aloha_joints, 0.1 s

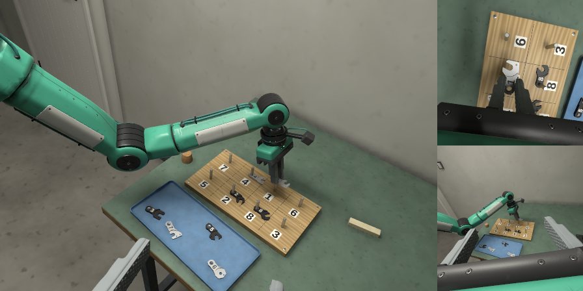R joints 44 27 -11 116 -87 78 -21, 553 -109 1341, 21 94 -26, 98 -21 3, 110. L joints 34 14 10 72 19 -97 135, 699 414 918, 22 -16 -96, -55 -84 2, 16. Torso joints 777. Camera 565 -244 1617, -4 73 -68, 99 11 6
[0.595, 0.250, 0.183, 1.248, 0.324, -1.696, 2.350, 0.15, 0.769, 0.478, -0.193, 2.031, -1.525, 1.365, -0.374, 1.00, 0.777]

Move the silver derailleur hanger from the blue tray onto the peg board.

[0.627, 0.263, 0.182, 1.156, 0.325, -1.637, 2.313, 0.00, 0.769, 0.479, -0.193, 2.032, -1.524, 1.365, -0.373, 1.00, 0.777]
